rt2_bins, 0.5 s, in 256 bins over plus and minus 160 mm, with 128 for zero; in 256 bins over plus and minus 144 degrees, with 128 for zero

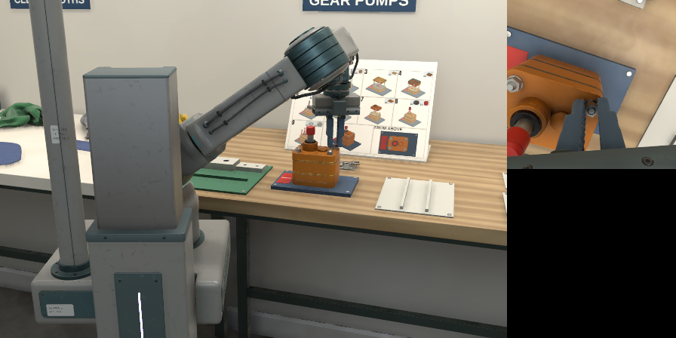R 350 -387 103, -1 0 -100, 11 -99 0, 12. Camera -1068 -212 492, 95 2 -31, 2 -100 -1

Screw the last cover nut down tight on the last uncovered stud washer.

0 128 128 129 128 127 72 255
